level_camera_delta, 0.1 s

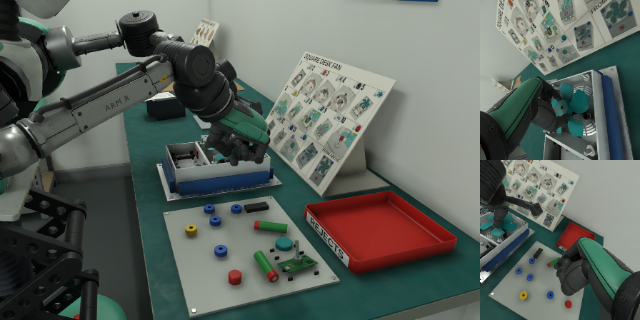R -5 267 581, -13 95 27, 91 1 41, 0, tips 21 44 80, 18 48 125, 6 43 74, -10 40 67, -22 39 60. L -14 356 869, -24 95 18, -63 -1 -78, 18, tips 14 -24 124, 15 -68 125, 7 -45 63, -10 -43 56, -22 -42 51. Base. Camera 433, 1 42 91, 100 -2 0

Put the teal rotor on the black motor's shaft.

R500500500t500500500i500500500m500500500r500500500l500500500 L500501500500500500485t501488497i502512497m500500500r500501500l501501501
